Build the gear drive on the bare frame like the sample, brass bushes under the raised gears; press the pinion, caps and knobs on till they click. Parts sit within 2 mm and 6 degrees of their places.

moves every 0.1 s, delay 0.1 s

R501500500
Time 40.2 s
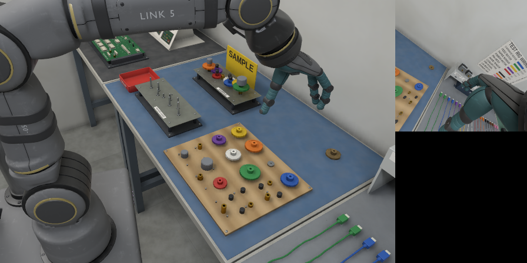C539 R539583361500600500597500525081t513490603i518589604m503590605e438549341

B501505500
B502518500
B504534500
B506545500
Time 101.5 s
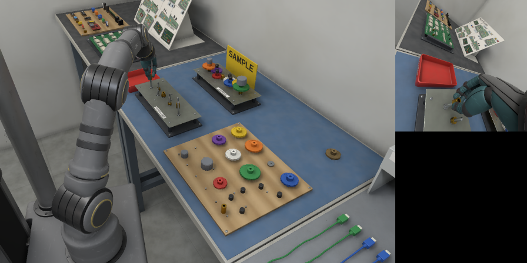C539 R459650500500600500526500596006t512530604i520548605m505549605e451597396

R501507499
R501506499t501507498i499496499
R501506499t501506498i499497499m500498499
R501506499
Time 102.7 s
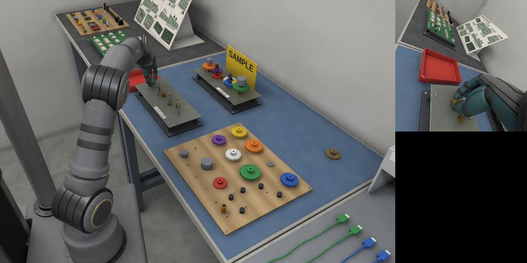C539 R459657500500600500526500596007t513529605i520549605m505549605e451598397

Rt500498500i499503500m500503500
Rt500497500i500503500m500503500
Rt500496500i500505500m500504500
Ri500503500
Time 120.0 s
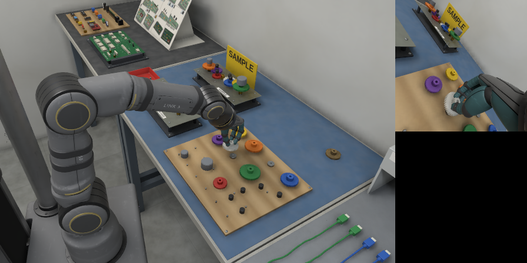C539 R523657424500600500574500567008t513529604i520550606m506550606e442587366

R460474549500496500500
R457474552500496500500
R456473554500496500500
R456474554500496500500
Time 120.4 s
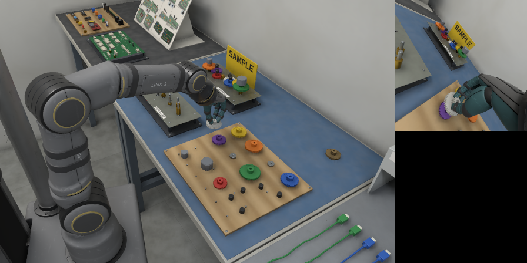C539 R510649440500600500572500570008t513529604i520550606m506550606e439586366

R456474554501496500500
R456477553501496500500
R456482553501496501500
R457494552500496501500
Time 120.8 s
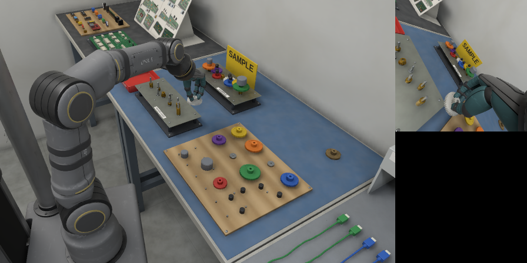C539 R496641458501600500568500573008t513529604i520550606m506550606e440587368

R459507551500496501500
R462520547501496500500
R466527541501497500500
R475525530501497500500
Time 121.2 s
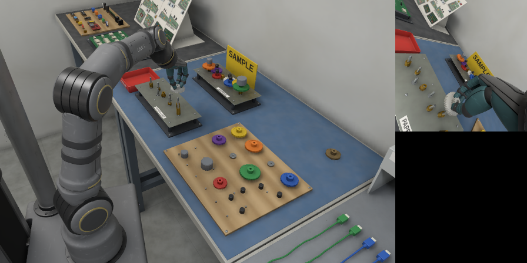C539 R483643474500600499565500576008t513529604i520550606m506550606e447588376

R483520519t500507498m499495497
R492511510
hold
hold
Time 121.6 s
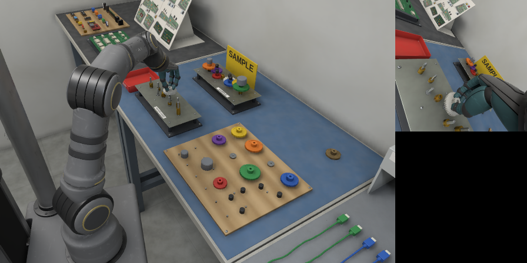C539 R477650481500600500564500577008t513529605i520549605m505550605e450591382

R501500499
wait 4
R502499498
hold
hold
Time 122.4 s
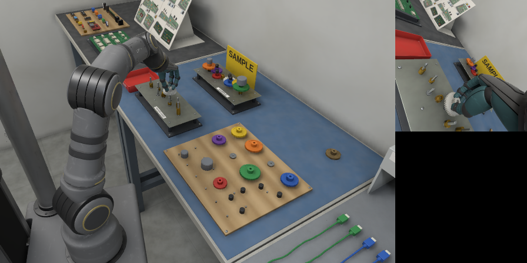C539 R477650481500600500564500577008t513529605i520549605m505550605e450591382

hold
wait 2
R500501500
R500503500
R500505500
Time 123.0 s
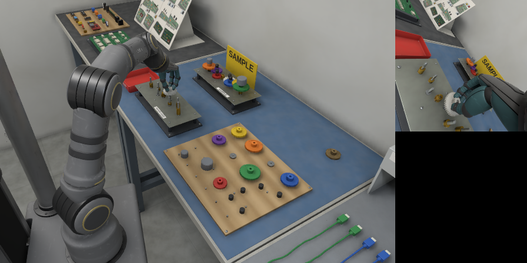C539 R477650481500600500564500577008t513529605i520549605m505550605e450591382

R501506499
R501506499
R501506499
R501506499
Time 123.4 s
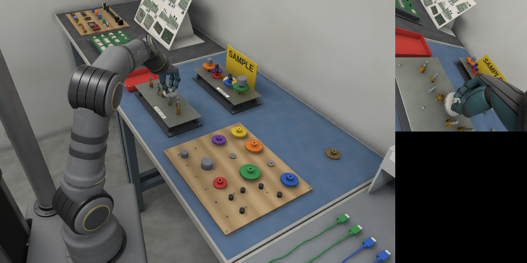C539 R477652481500600500564500577008t513529605i520549605m505549605e450591383

R501507499
R501507499
R501507499
R501506499
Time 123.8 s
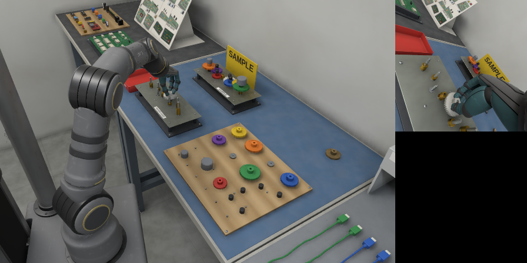C539 R477654481500600500564500577008t513529605i520549605m505549605e450591383

R501506499t499504499i500498499m500498499
R501506499t500501500i500500501m500499500
R500505499t500499500i500501500m500501500
Rt500498500i500502500m500502500
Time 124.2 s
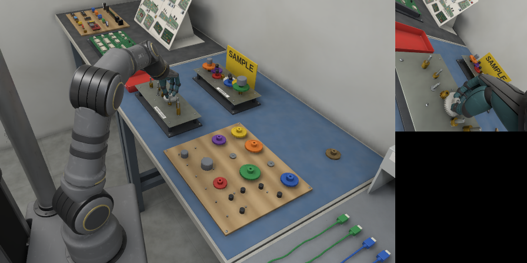C539 R477657481500600500564500577010t513528605i520550606m505550605e451591383

Rt500498500i500503500m500502500
Rt500497500i500503500m500503500
Rt500495500i500505500m500505500
Rt500496500
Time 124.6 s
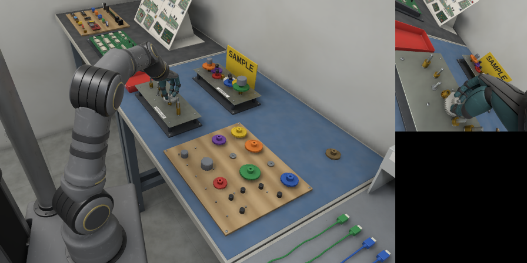C539 R477657481500600500564500577015t513525605i520553606m505553605e451591383

hold
R501499499
R501494499
R501487499
R503476495
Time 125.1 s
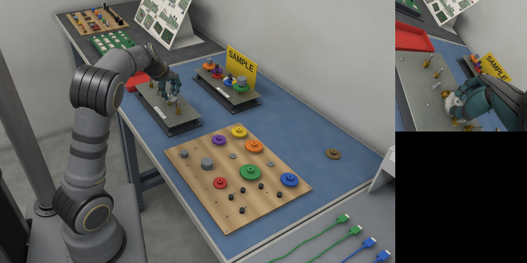C539 R477657481500600500564500577022t512522605i520556606m505556605e450591383

R506469489t500501500m501500500
R512469475500501500500
R518473461500502500500
R523481447
